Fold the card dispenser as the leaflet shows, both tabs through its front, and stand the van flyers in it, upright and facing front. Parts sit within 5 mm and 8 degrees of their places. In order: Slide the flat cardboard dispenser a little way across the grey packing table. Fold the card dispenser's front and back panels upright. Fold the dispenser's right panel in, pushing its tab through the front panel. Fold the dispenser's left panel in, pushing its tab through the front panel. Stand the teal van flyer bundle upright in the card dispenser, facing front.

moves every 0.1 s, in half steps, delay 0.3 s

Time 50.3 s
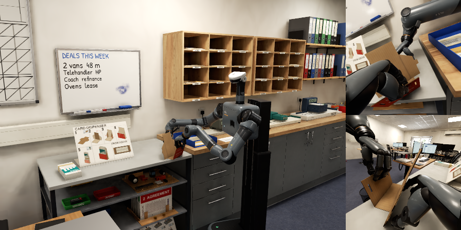C511 R498670786536584459442486420049t517502623i528590625m506544575r487540567e577630854 L516661763507596527580511441000t517461623i524448624m506448623r487449620e589648673

R503500497 L507510496507500508500
R516500489500504500500 L507510496504500507500
R526504482500512500500
R525504484500524500500
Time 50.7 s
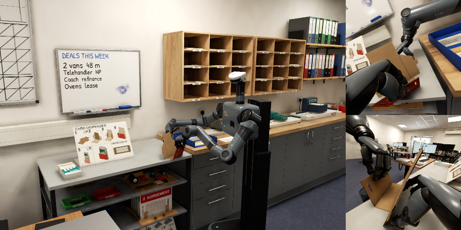C511 R498670786536584459442486420048t517502623i528590625m506544575r487540567e577630854 L517661763504596529579514441000t517461623i524448624m506448623r487449620e592650671

R519504492500532500500
R515502494500536500500i500501501
R514500492500538500500
R511500486500538500500
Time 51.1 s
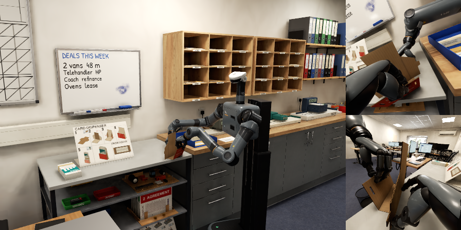C511 R503671783529584454430486430048t517502623i528590625m506544575r487540567e586629858 L517662763502595530579517441000t517461623i524448624m506448623r487449620e593650671

R508500483498536501500t501501501i500501500
R502500479498530501500t501506501i500497500m500500499r500500499e526502503 L497506503499500496500t507466482m500509495
R497502476498524501500t501511501i499491500m500500497r500500497e513510496 L495506504496500495500
R491500478500516500500t501517500i499486500 L492504507496500493500
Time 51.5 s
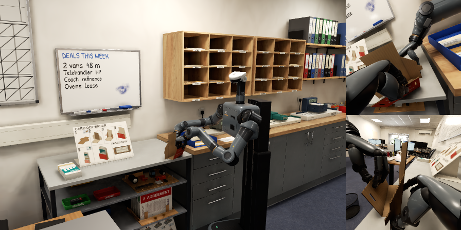C511 R505671781517584449415486449049t516502623i528591626m506544575r487540567e596628861 L517662763502595530579517441000t517461623i524448624m506448623r487449620e593650671

R492500481500510500500t501513500i499490500m500500497r500500497 L492504507495498491500
Rt501506499i500496500m500500497r500500497 L493504504496500493500
R498502494t501500497i500502500m500500497r500500497
Rt502497498i501504500m500500497r500500497 Lr500501500
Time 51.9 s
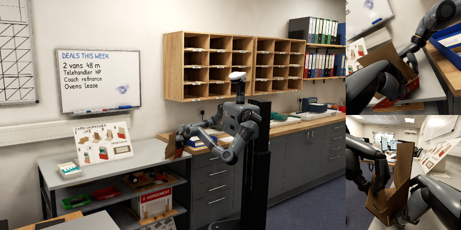C511 R503670776508584446408485464033t516513624i527581626m506544572r487540564e598630860 L516661764506596528580512441000t517461623i524448624m506449623r487450620e589649673

Rt502496499i501505500m500500497
Rt501496499i501504500r500501499
Rt500497499i501503499m500500501r500501500
Rt500497499i501503499m500500502r500501502
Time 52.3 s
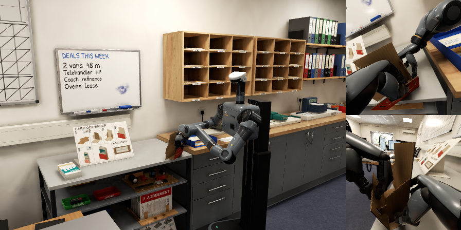C511 R503670776508584446408485464036t516511622i527584626m506544568r487540561e598631859 L516661764507596527580511441000t517461623i524448624m506449623r487450620e589648673

Rm500500503r500500503
Ri500501500m500500503
Rm500500503r500499502
hold
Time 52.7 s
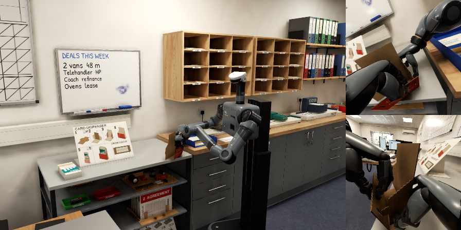C511 R503670776508584446408485464043t516507621i527589625m506544569r487541561e598631859 L516661764507596527580511441000t517461623i524448624m506449623r487450620e589648673

Rr500500502
Ri500501500m500500501
hold
Rm500500501
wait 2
R497502497500502500500 L497506503499500498500
R496502493500506500500 L493508504499500496500
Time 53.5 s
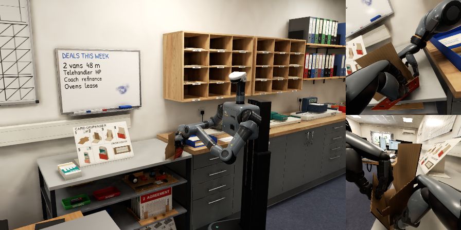C511 R503670776508584446408485464044t516506621i528590625m506544573r487541565e598631859 L516661764507596527580511441000t517461623i524448624m506449623r487450620e589648673

R495500491500510500500 L492508507497500497500
R495500489500510500500t501496503m500500502r500499502 L492508507497500497500
R497502497t502497503 L493510504
R499502504498498501500t503499503m500500502r500500501 L495510504
R501502512500496500500t503501502 L497510503500500500500
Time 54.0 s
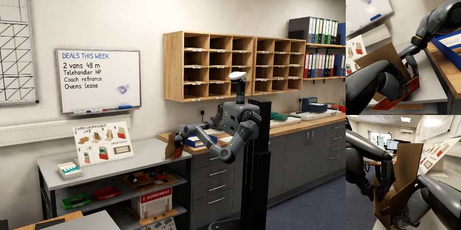C511 R503670774505584446406485468046t515505621i528590625m506544573r487541565e599634857 L515661764508596526580509441000t517461623i524448624m506449622r487450620e587647674

R502502514500496500500t502501501 L499510502501500502500
R502502506 L499510502e498498492
R496500495500502500500t500501499 L499510502499500498500e490490488
R494500487499504498500t499501499m500500499 L497510503499500496500t505466481e488486489
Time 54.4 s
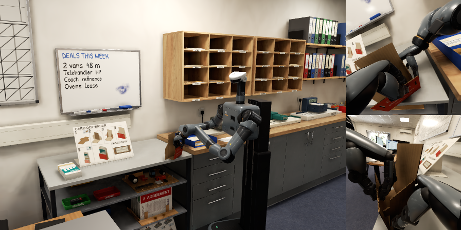C511 R503670776506584446407485468049t517501624i528590625m506544575r487540566e599632859 L514661765508596526580510441000t518461623i524448624m506449623r487450620e587647675

R494502485499506498500 L497510503497500497500e487486491
R496502495500502500500 L499510502497502497500
R502500506 L498510501499502496500
R503500512500496500500 L498510501499500496500
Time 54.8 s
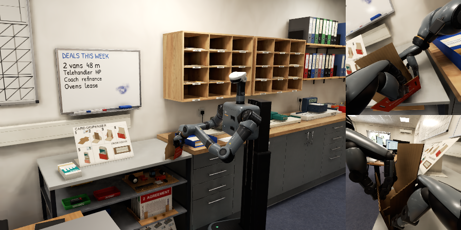C511 R502671774505584445406486469051t516500623i528590625m506544575r487540566e599634857 L513661765508596526580509441000t517460623i524448624m506449623r487450620e584644672

R502500514500496500500t501503500 L499510502
L497510503496500495500
R500502500500502500500t500500501 L495510504496500493500
R498502494t500499500 L495510504496500493500
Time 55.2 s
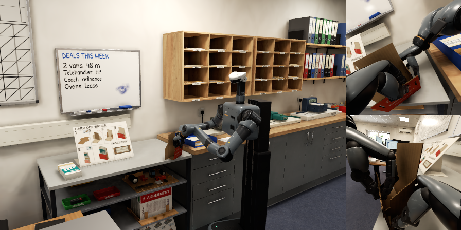C511 R503670775506584446407486467049t517502623i528590625m506544575r487540566e599632859 L513660765510596526580507441000t517460623i524447624m506449623r487450620e583644672

R496502493500504500500m500500501 L495510504496500493500
R496500495
R499500496
hold
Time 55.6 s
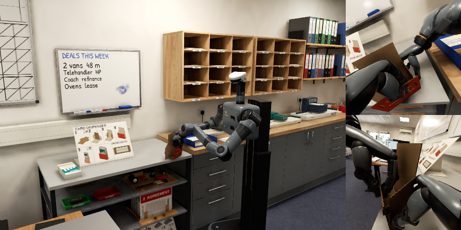C511 R503671775505584445406485468048t517502624i528590625m506544574r487540566e599633858 L512660766513596523581503441000t517460623i524447624m506449623r487450620e580642674

hold
Rt501500501i500501500 L501512502502500506500
R501500502t501499501i500502500 L499512502505500509500
R502500506500504500500t501497500i500504500 L497512503
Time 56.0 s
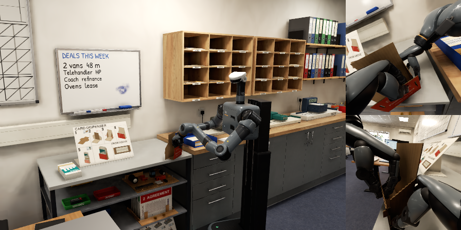C511 R503671775505584446406485469049t516501623i528590625m506544575r487540566e599633858 L512660766515596523581502441000t517460623i524447624m506449623r487450620e580642674

R500502508t501497500 L495512504496500495500t505467482i498519491r500501500
R495504510499488498500m500499499 L495512504
R486504510499470498500t501495500
R480502510500464500500t501497500
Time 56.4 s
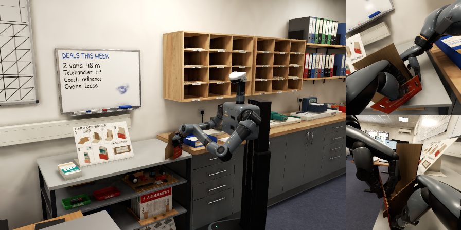C511 R503670776504584445406485471051t516501624i528593625m506544576r487540566e601633858 L511660766511596525580507441000t517460622i524447624m506449623r487450620e581642674

R479500508500462500500t500499500i500501500
R481498508500462500500t499501500m500501500
R481498508500462500500i500501500
R481500506502462499500
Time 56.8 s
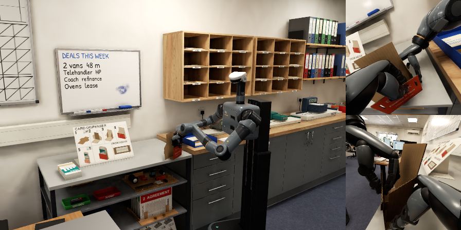C511 R501671777516584447414486452056t517496624i528594625m506543575r487540566e589625861 L511660767512596524581504441000t517460622i524447624m506449623r487450621e580642675

R480500504503462497500t500499500i500501500
R478498504505464494500
R478496502506466492500i500501500
R477496494510476491500t500499500i500501500
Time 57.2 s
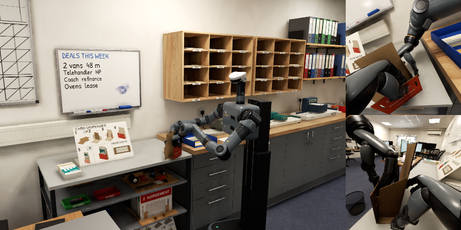C511 R497670779532584456434487426056t516497624i528595625m506544575r487540566e577627856 L511660767512596524581504441000t517460622i524447624m506449623r487450621e580642675

R480496481513486488500
R481498472517496487500
R480498466519504486500t500498500i500502500
R478502461520510482500
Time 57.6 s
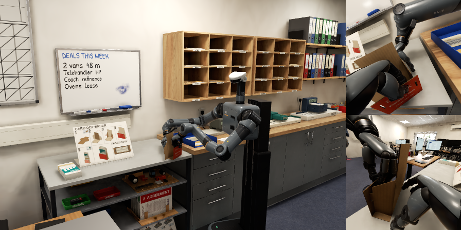C511 R494670778544584467447494415058t516496624i528597625m506544575r487540566e565627848 L511660767512596524581504441000t517460622i524447624m506449623r487450621e580642675

R475504457522510475500t500498500i500503500
R477506457521504473500t500498499 Lt504468482i498520490r500502499
R479506456519498474500t500497499i500502500
R489506462518488476500t500496499i500503500
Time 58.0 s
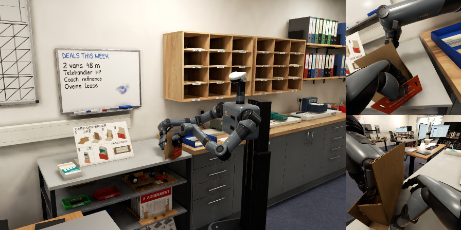C511 R490669771554581477445513417061t516493624i528599625m506544575r487540566e554625840 L511660767512596524581504441000t517460622i524447624m506449623r487450621e580642675

R499502469515478481500t501498500i500501500 L502512499500502500500
R511500480509470489500t501497499i500503499 L506512498503502503500
R519498492505466496500i500504499 L507512496504500505500
R523500506502472499500 L507512496501500504500
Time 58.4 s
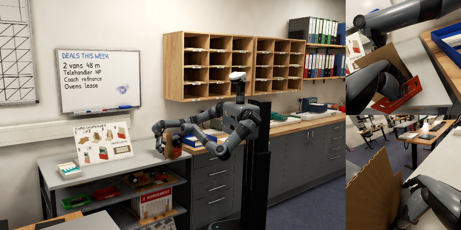C511 R488670762572570494457537418067t516490623i529602625m506544575r487540566e543623825 L511660767512596524580505441000t517460622i524447624m506449623r487450620e580642674

R523500516500482500500i500503499 L506512498501500502500
R521502523500490500500
R516502525500492500500i500498501
R513502523i500496502
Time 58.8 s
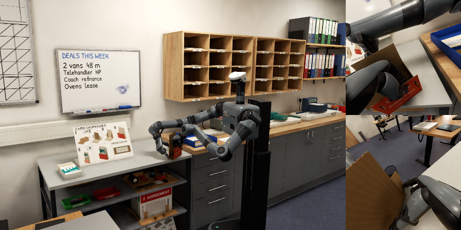C511 R492670762572568509473539412072t517488622i529608623m506544575r487540566e541622822 L512660766509596526580509441000t517460622i524447624m506449623r487450620e583644673

R509500518i499494502
R499500502501502498500i499492503
R487502483501506498500i499488505
R480502473500508500500i499488504
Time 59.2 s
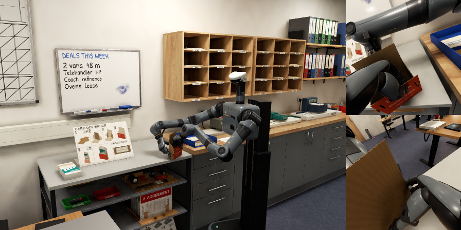C511 R495670767572569512477539411074t517488622i530613621m506544575r487540566e543622826 L512660766508596527580510441000t517460622i524447624m506448623r487450620e583644673

R477500471500506500500i499492503
R486500481500504500500
R494500493
Ri500500499
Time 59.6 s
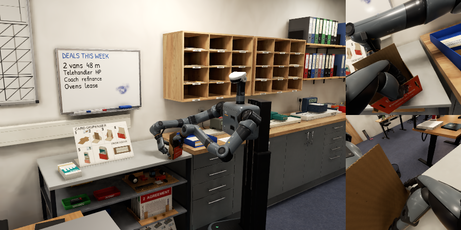C511 R493670763572568509473539412069t517488622i529602625m506544575r487540566e540622822 L512660766508596527580509441000t517459622i524447624m506448623r487450621e583644673

Ri500501499
Ri500503499
Ri500503499
R498502499i500503499 Lt503468483
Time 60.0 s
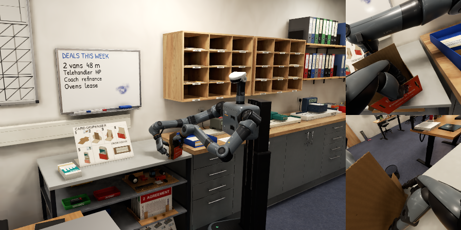C511 R491669762572568508472539412068t517488622i528600625m506544575r487540566e540622821 L512660766508596527580509441000t517459622i524447624m506448623r487450621e583644673

hold
R498502499i500502500
hold
hold
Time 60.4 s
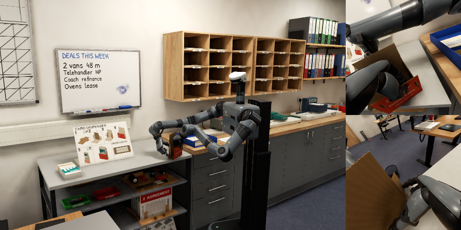C511 R491670762572568508472539412070t517487622i529604624m506544575r487540566e540622821 L512660766508596527580509441000t517459622i524447624m506448623r487450621e583644673

hold
hold
hold
hold
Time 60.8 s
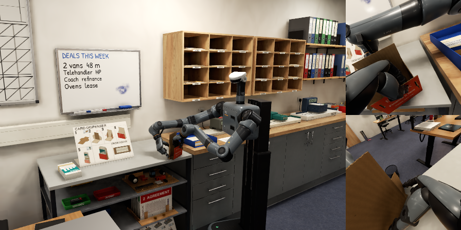C511 R491670762572568508472539412071t517487622i529605624m506544575r487540566e540622821 L512660766508596527580509441000t517460622i524447624m506448623r487450621e583644673

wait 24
Lt504469484
hold
hold
hold
hold
hold
hold
hold
hold
hold
hold
hold
hold
hold
hold
hold
hold
hold
hold
hold
hold
Li498521489
hold
hold
R500502500500502500500 L501512496496500495500
R501502502 L501514498493500492500
R501500504500504500500 L502514499493500492500
R501500504 L502514499493500490500
L500514500492500488500e482484503
L498514501491500484500e473474502
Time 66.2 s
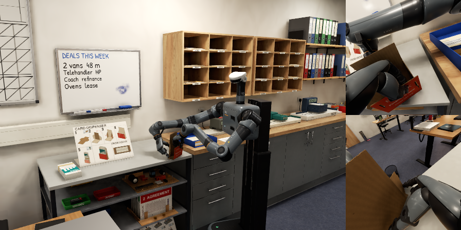C511 R492670762572569507471539413071t517487622i529606624m506544575r487540566e541622822 L513660766512596524580505441000t517460623i524447624m506448623r487450621e582643674

L498514501491500482500e470470505
L498514501491500484500e474474503
R500500500 L502512499497500497500
R500500500 L503512497505500511500t504467483i498519491r500502500
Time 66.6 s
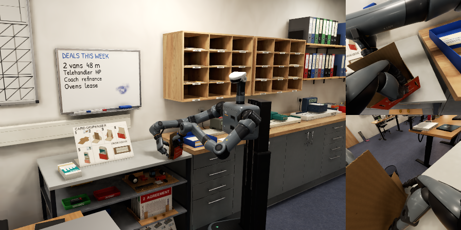C511 R492670762572569506470539413071t517487622i529606624m506544575r487540566e541622822 L513660766522596519580493441000t517461623i524448624m506449623r487450621e576638674

L505512496509500518500
Ri500499500 L505512496511500518500
L502512499507500510500
Li498520490r500503499
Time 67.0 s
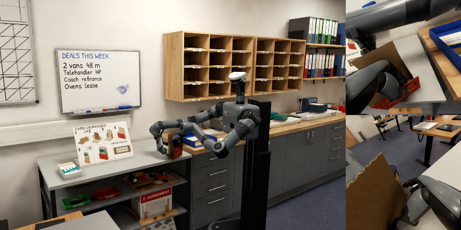C511 R492670762572569506470539413071t517487622i529606624m506544575r487540566e541622823 L513660766516596522580500441000t517461623i524448624m506449623r487450621e578639672

hold
hold
hold
hold
